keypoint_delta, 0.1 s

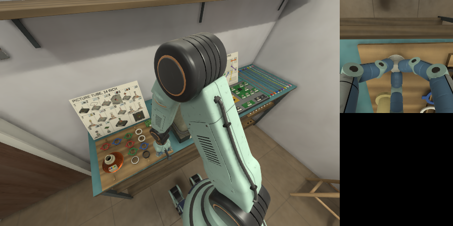R -45 695 263, -1 100 0, -100 -1 4, 8, tips 0 -13 144, 9 6 143, -10 6 143. Base. Camera 738, 0 77 63, 100 0 0

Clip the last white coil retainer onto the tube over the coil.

R504463523512500499488500500t500525484i472483476m528483476 B500500500
